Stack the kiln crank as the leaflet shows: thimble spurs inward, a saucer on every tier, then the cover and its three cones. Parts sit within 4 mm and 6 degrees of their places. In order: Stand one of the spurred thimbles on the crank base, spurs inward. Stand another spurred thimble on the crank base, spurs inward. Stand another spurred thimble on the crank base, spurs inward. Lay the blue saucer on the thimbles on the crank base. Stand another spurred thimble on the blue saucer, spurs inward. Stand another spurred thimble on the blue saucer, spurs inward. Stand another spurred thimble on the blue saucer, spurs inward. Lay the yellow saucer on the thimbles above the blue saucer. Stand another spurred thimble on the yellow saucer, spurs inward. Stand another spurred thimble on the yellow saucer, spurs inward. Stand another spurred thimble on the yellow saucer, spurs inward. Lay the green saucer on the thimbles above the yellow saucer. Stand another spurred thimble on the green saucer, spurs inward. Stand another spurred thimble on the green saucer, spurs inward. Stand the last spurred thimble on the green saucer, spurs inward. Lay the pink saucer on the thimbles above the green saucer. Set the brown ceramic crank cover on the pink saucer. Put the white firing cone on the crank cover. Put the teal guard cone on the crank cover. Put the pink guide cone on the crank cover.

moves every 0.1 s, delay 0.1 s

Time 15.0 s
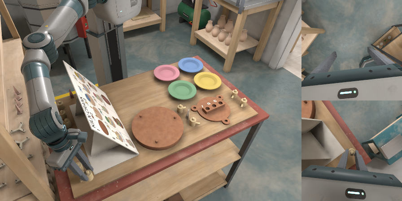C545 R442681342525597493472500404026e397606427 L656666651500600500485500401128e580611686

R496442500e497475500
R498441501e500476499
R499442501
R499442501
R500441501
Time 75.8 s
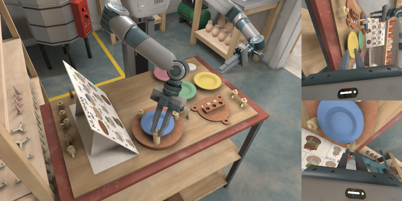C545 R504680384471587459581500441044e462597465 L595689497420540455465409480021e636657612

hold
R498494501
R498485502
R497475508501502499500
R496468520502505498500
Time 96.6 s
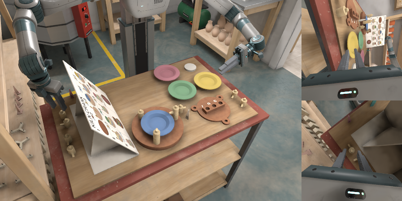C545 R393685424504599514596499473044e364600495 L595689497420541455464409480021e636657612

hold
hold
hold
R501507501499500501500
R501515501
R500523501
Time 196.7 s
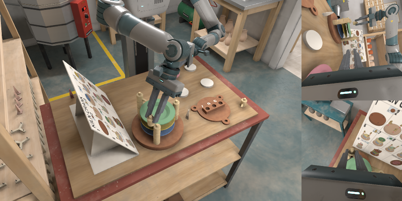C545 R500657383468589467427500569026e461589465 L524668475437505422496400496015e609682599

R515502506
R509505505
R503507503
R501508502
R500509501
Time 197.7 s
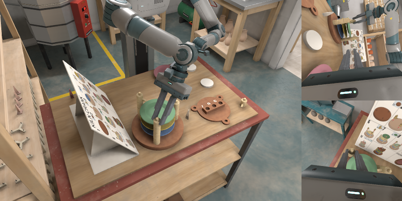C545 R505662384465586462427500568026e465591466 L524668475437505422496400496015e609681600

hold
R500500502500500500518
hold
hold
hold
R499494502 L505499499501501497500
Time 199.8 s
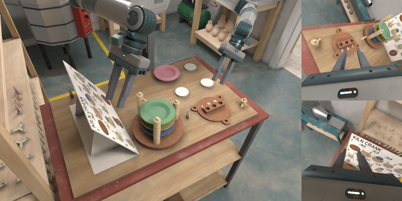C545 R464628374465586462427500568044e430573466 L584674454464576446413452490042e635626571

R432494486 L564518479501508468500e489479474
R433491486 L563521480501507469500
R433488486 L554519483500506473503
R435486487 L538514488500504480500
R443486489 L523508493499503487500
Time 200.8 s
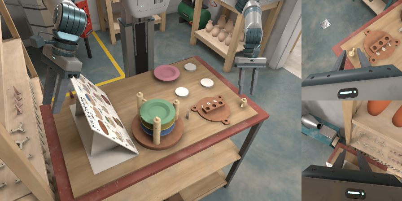C545 R422622365465586463427500568044e413573469 L613683444499587450400500502045e631620562

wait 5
R501498503
hold
R501498503
hold
hold
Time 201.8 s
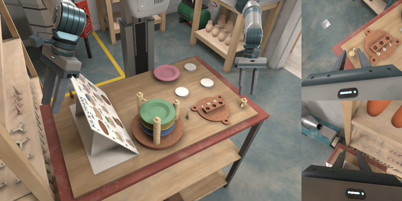C545 R422622365465586462427500568044e413573469 L613683444499587450400500502045e631619562

L502508503
L503518504
L503526504
L502528503
L501523502499499500500
L500518502
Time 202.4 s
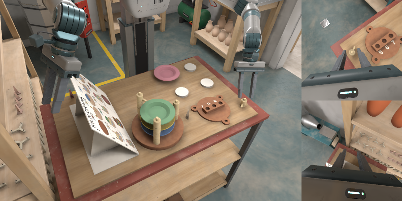C545 R423622365465586462427500568044e413573469 L614691445499587450400500502045e630624562

L500510501
hold
L500502501
hold
L500499502500500500460
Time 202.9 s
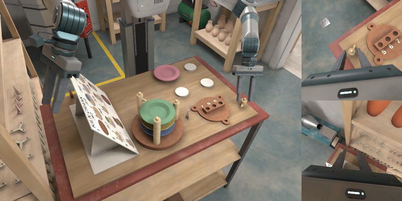C545 R423622365465586462427500568044e413573469 L614695445499586450400500501045e629626562

L500499502500500500460
L500499502500500500461
hold
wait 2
L500491501
L499482501e501489496
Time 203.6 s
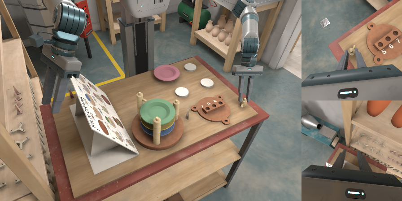C545 R423622365465586462427500568044e413573469 L614695445499587450400500501026e629626563

L492468499500502500500
L483458496500505500500
L471450493500507500500
L462446490500510500500
L456444488500511500500
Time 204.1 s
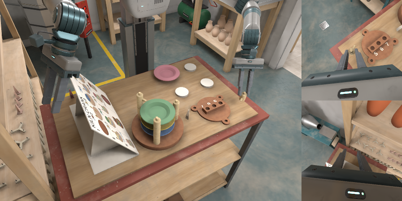C545 R423622365465586462427500568044e413573469 L607680442496586450400500508026e630618560

L453445487500511500500
L449454486500511500500e480475472
L444464485500511500500
L439476483500512500500
L434486481500512500500
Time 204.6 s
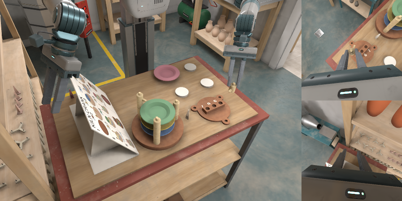C545 R422622365465586462427500568044e413573469 L586663436489587451403500523026e622609549

L431492480499512500500
L430495480499511500500
L429496480499511500500e455498466
L430495480500511501500e452495467
L430493481500511500500
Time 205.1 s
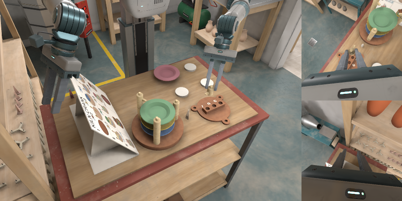C545 R423622365465586462427500568044e413573469 L558661427481587454408500538026e606608536

L431489481500511500500
L431486481499511500500
L435485482499511500500
L449487487499509500500
L466491492
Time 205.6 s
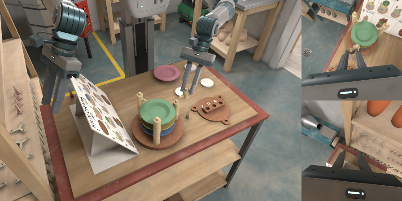C545 R422622365465586462427500568044e413573469 L531656419474587458415500552026e585605525

L482494497499503500500
L491496499
L495497500
hold
L498498501
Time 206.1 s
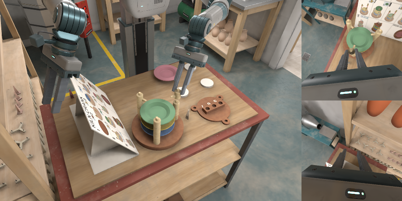C545 R423622365465586462427500568044e413573469 L526655417473587458416500554026e581604523

hold
hold
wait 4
L501498503
hold
hold
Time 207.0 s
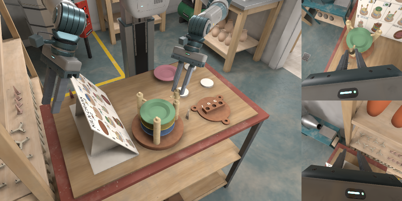C545 R422622365465586462427500568044e413573469 L526655417473587458416501554026e581604523

hold
hold
L500501501500501501500
L499504500501502501500
L500507501
L501508503
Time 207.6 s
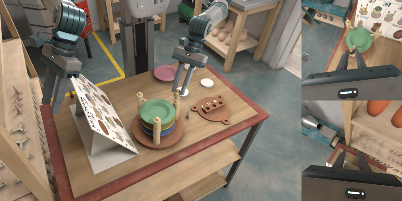C545 R422622365465586462427500568044e413573469 L526656417472587459417499556026e580605523

L501508504
L501507503
L501508502
L501508502
L501509502
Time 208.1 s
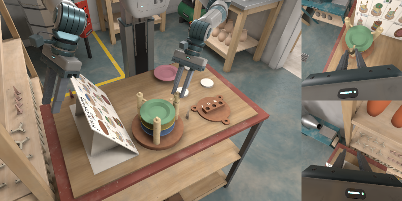C545 R423622365465586462427500568044e413573469 L526660417472587459417499556026e580607523

L501508503
hold
L501502503
L501500502
hold
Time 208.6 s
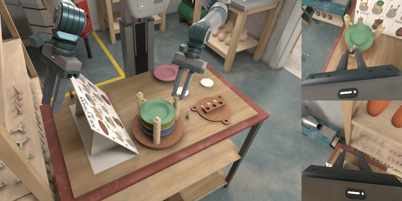C545 R423622365465586462427500568044e413573469 L526662417472587459417499556026e581609524

hold
L500500502500500500518
hold
hold
hold
L500496502
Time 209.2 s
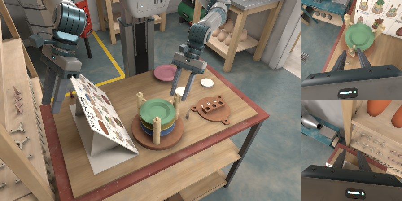C545 R423622365465586463427500568044e413573469 L526663417472587459417499556044e581609524

L500488502e496491498
L500480504500500501500
L503480515503500503497
L506486529507500506500
L510498547512500509500
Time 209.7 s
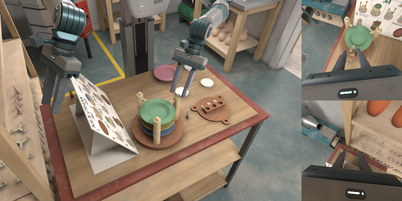C545 R422622365465586462427500568044e413573469 L527657421470587461417496555041e584606524

L513508561516500513494
L515512572518500515500
L516510577520500516497e548524529
L517506579520500516500
L517503580520501516497
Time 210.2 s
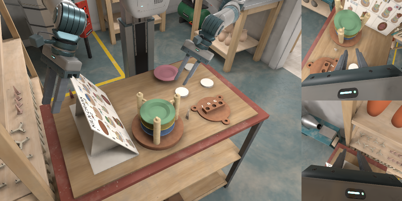C545 R423622365465586463427500568044e413573469 L532661447454586481420468550032e603614535

L517502580520501516500
L516504579521501516497
L515512573521501516500
L513524566521501516500e523536534
L511538558520500517500e516541532
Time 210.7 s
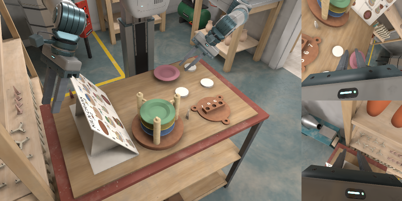C545 R423622365465586462427500568044e413573469 L538664476436577503430440538026e619626550

L509549552520500517500
L509555547520500517500
L508554543519500515497
L506542534515501512500
L504528524510500508500
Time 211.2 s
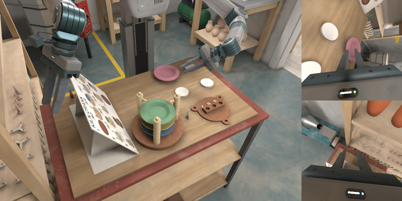C545 R423622365465586462427500568044e413573469 L542685494421558520446418519023e621644562

L503516515506500505500
L502509509
hold
L501502503
L501501502501500500500
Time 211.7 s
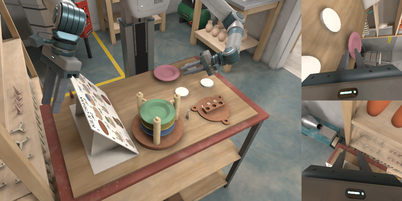C545 R422622365465586462427500568044e413573469 L542689498418553523449415515023e620648565

hold
L500499502
hold
hold
L499505502
L497511502499500500500
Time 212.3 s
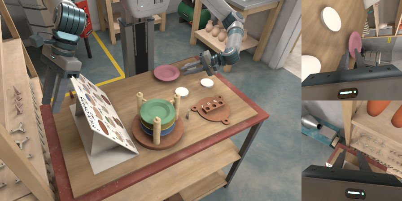C545 R422622365465586462427500568044e413573469 L542690498418553524449415514023e620648565

L495516502
L493517503
L489513504
L485508506
L484504506
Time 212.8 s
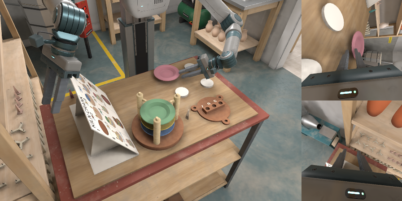C545 R423622365465586462427500568044e413573469 L539695499418553523449415515023e618651565

L485501506
L489500505
L493499503
Le499497496
hold
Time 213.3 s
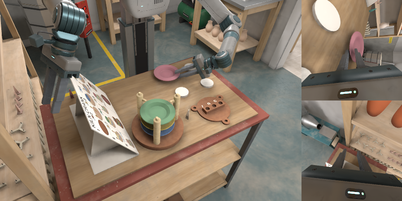C545 R422622365465586462427500568044e413573469 L535696500418553523449415515023e617652565

hold
L500499501500500500477
L500499502
hold
hold
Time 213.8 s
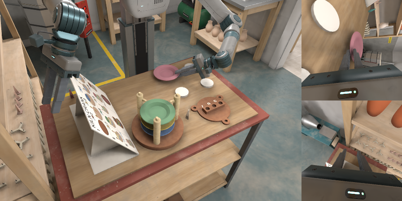C545 R423622365465586462427500568044e413573469 L534695500418552523450414515014e618652565

hold
hold
L500494502501500504500
L500484502503500511500
L501474501505500518500
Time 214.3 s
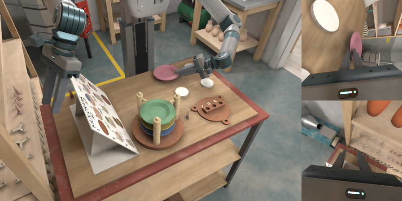C545 R422622365465586462427500568044e413573469 L534693500415546524455411513011e617653565

L502467500506499522500
L502457495505495521500
L500449490504490517500
L497439484502484512500e514498515
L495434481501480508500e521492518
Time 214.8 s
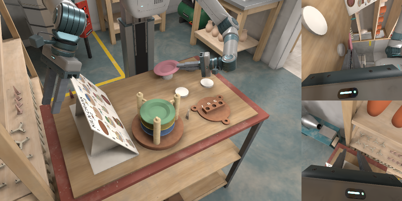C545 R423622364465586463427500568044e413573469 L534677497404522518479402504005e617657569

L495431479500478506500
L495432476500478506500
L492444466500477506500
L489458455500477506500
L486475444499477505500e491500487
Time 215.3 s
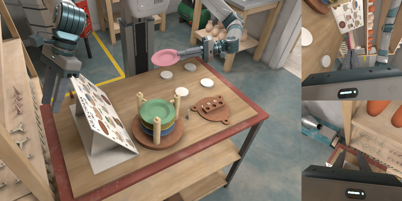C545 R422622365465586462427500568044e413573469 L531653485402516488484401498005e624653574

L483485436499477505500
L482493431499476504500
L482496429499476504500
L482497428498476504500
L483497428498476504500e471501469
